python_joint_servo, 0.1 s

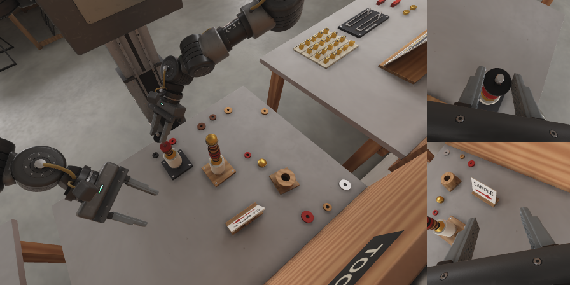R joints 83 55 -103 113 -28 -19 -87, 581 -223 308, 53 47 -70, 67 -75 0, 59. L joints 75 8 -117 118 -19 -42 -86, 358 -111 230, 19 -68 -71, -96 -27 0, 37. Torso joints 868. Base. Camera 788 -123 756, -48 22 -85, 57 81 -11
right.servo_j([1.446, 0.953, -1.796, 1.966, -0.486, -0.325, -1.522])
right.gripper.move(0.059)
left.servo_j([1.314, 0.145, -2.034, 2.055, -0.339, -0.729, -1.505])
left.gripper.move(0.037)
torso.move(0.868)
base.move(0.000, 0.000, 0.000)

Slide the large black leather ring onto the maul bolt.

left.servo_j([1.237, 0.152, -2.079, 1.977, -0.229, -0.708, -1.638])
left.gripper.move(0.028)
